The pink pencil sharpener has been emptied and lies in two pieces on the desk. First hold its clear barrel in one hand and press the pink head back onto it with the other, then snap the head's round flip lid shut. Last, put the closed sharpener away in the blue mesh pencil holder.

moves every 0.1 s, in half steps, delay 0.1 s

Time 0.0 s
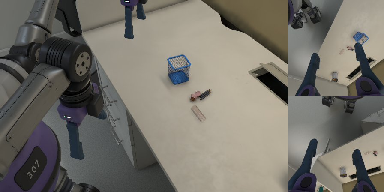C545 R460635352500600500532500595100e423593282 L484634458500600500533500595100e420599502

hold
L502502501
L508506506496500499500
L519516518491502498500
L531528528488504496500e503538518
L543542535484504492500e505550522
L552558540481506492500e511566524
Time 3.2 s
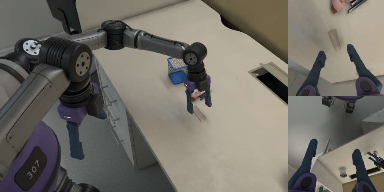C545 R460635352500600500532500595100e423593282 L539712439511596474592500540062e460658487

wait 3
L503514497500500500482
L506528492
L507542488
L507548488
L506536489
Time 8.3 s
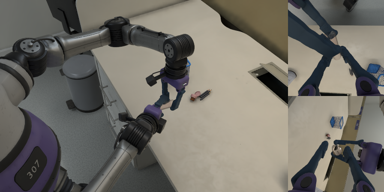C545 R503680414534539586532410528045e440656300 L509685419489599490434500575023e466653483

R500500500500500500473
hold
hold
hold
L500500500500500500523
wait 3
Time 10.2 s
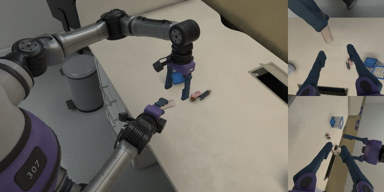C545 R503680414534539586532410528023e440656300 L516680429490599488434503575062e463648488

L544548579495500493500
L544548579495498493500
L544548579495498493500
L545548578497500495500
L545548575497500495500
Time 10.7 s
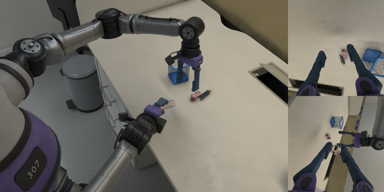C545 R503680414534539586532410528023e440656300 L529695453496598482434511574062e457650493

L538550562497498495500
L526550544497498495500
L517544524
L508532506
L503518497
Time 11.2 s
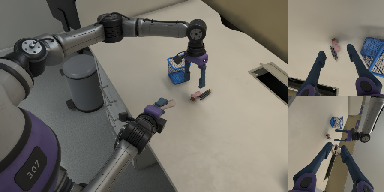C545 R503680415534539586532410528023e440656300 L537708468500598478434516573062e458653491

hold
hold
L500500500
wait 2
L498502499500494497500
L498504499499488494500
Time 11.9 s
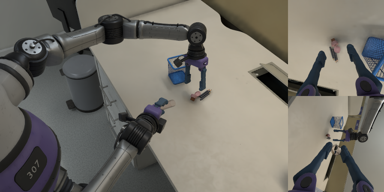C545 R503680415534539586532410528023e440656300 L538710468500598479434516573062e458654491

L497508497499480494500
L498514496498474493482
L501528493498478493500
L502538491498486496500
L502540491
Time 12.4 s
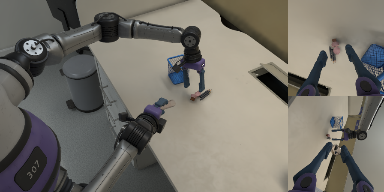C545 R503680414534539586532410528023e440656300 L537713467509597479423520561054e454655495

L503536493
L504524495
L501514496
hold
L500500500
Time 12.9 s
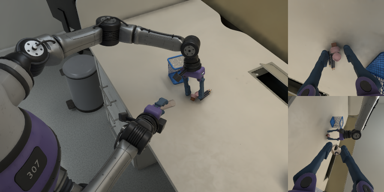C545 R503680415534539586532410528023e440656300 L538722465511597479421521558044e455658493

hold
L502500501500500500460
L500500500500500500460
L500500500500500500460
L500500500500500500460
L500500500500500500475
hold
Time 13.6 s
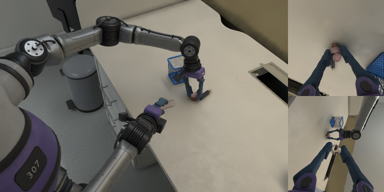C545 R503680415534539586532410528023e440656300 L538723465511597479421521558025e455658493

hold
hold
R494502488506500492500 L500488500
R488506470514500486500 L498472496
R482512446522500476500 L492452481496504502500
R475516433528498469500 L486442463491508505500
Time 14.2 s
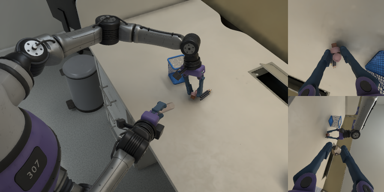C545 R501681410537530588525406521023e438660296 L538718464511597478421521558025e454657494

R473516432529498467500 L480438442485514509500
R477514440526500472500 L472438426478518511500
R486510460516502480500 L469444415476518511500e512492492
R494504482509502489500 L469448411476518511500
R498502493 L466452408476518511500
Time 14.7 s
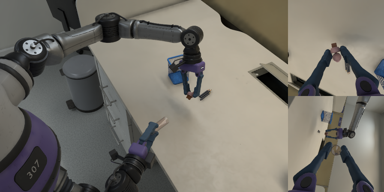C545 R496685395541501591501400501023e419692287 L531701445499592461428526565025e456654493

L466454408476518511500
L466454408474518510500
L465456410474516507500
L464464417478514505500
L464472430483510505500
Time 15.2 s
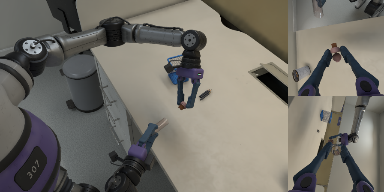C545 R495685395541500591500400500023e417694287 L522689420484580442437537569025e460656489

L463484447489506504500
L465494461e495498506
L473498476
L483498486
L492500494
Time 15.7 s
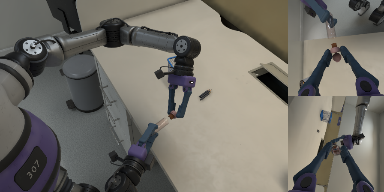C545 R495685395541500591500400500023e417694287 L513686408480576438439540569025e460657488

hold
L500500500
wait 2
L495498493499514502500
L492498488499526502500
L493500487499530504500
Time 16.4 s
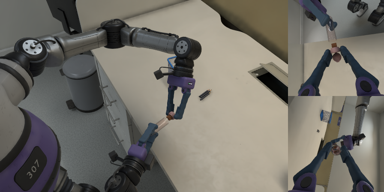C545 R495685395541500591500400500023e417694287 L512685407477575439442540571025e461657487

L493502489498526506500
L494502492497516503500
L494500495
L497500497
L500502497
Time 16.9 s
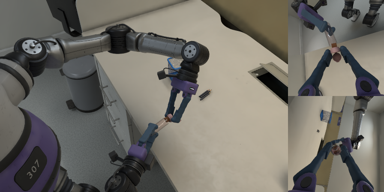C545 R495685395541500591500400500023e417694287 L510686404464574443455540580025e465659481

L501502496500498500500
L502500494501494498500
L500500497503488497500
L497500500503482497500
L496498502503480497500
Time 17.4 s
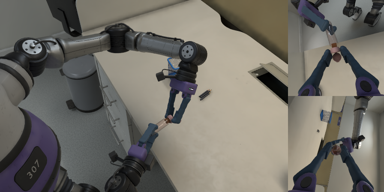C545 R495685394541500591500400500023e417694287 L510686403469575442450539577025e465659482

L494498501501484496500
L496500499500492497500
hold
hold
hold
L496498499501494498500
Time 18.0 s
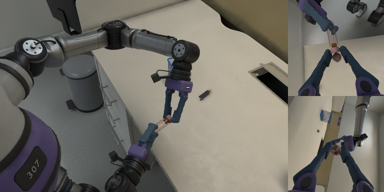C545 R495685395541500591500400500023e417694287 L509686404476576440444540573025e461658487

L490498497503488497500
L489498494
L491500492500498500500
L489500491
L488500490
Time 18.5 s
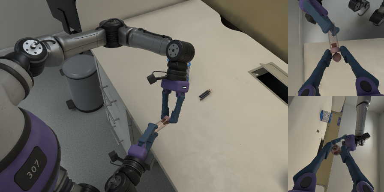C545 R495685394540500592500400500023e417694287 L508685403481577439440540570025e459657489

L484500487
L486500486
hold
hold
L491502492
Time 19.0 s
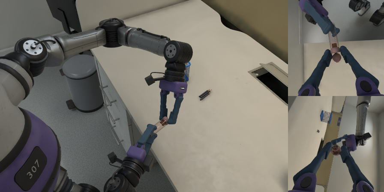C545 R494685394540500592500400500023e416694286 L506685402482578440440540569025e459657489

L494502495
L497502497
L498500499
hold
hold
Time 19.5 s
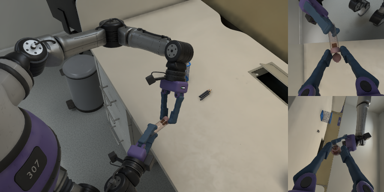C545 R495685394540500591500400500023e417694287 L507685402481577440440540569025e459657489

hold
L495502496499502502519
hold
hold
L500500500500500500500
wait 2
L508498506
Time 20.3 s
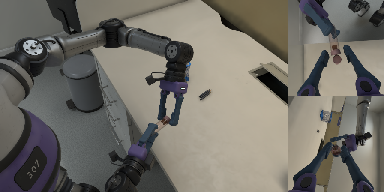C545 R495685395541500591500400500023e417694287 L506685402480577439440540570044e459657489

L517492517
L528496526493504505500
L541508528483512512500
L543522520472518519460
L537532505467520522460
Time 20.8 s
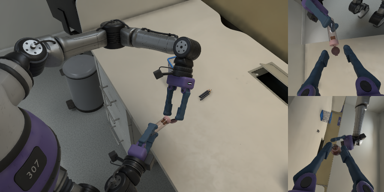C545 R495685395541500591500400500023e417694287 L513685407474572436441541570044e461659486

L523536491467520522460
L505536478473516517470
L488530470484510510500e511520470
L478520467493506505500
L478504480
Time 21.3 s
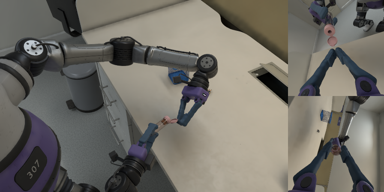C545 R495685395541500591500400500023e417694287 L517694404453547425444550567000e468668473

L489486501
L495470516
L489462520
L483464512
L477472502
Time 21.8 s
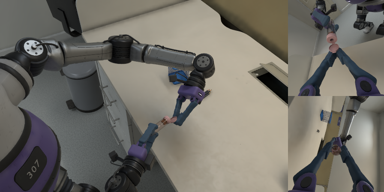C545 R495685395541500591500400500023e417694287 L513691403452546426445550567000e466667476

L480480496
L485490496
L489496494
hold
L498500496
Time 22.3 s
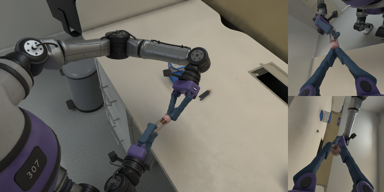C545 R495684394540500592500400500023e416695287 L509685404452547426445550567000e464665480

L505500504
L508494509499500502540
L509488515
L501484514
L494484508
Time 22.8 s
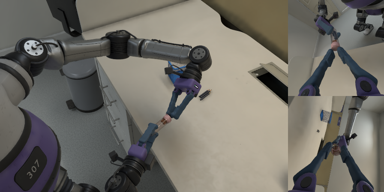C545 R495685395541500591500400500023e417694287 L510684406452546425444550566021e464665480

L492488504
L496494502
L500498500
hold
hold
L497504495
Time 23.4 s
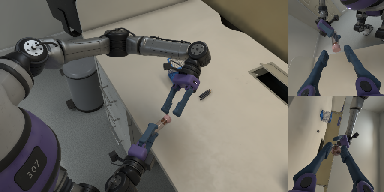C545 R495685395541500591500400500023e417694287 L509681407452546425444550566046e463664482

L493508487
L486512479
L483514476
L488512483
L493508489
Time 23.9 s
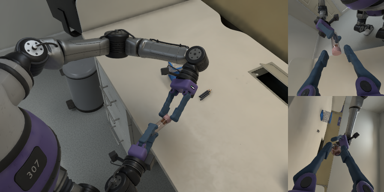C545 R495685395541500591500400500023e417694287 L506683403452546425444550567046e463665482

hold
hold
L500500500501500498460
L500500500501500498460
L500500500500500500460
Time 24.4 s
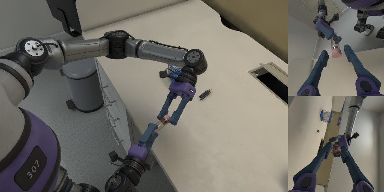C545 R495685395541500591500400500023e417694287 L506684401452546426445550567046e462666482

L500500500500500500460
L500500500500500500474
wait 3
R500500500500500500525
hold
hold
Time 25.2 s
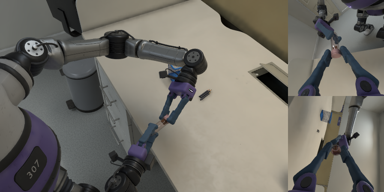C545 R495685395541500591500400500023e417694287 L506684401452546426445550567025e462666482

hold
hold
hold
R498500493 L505500504
R491500480 L516500513
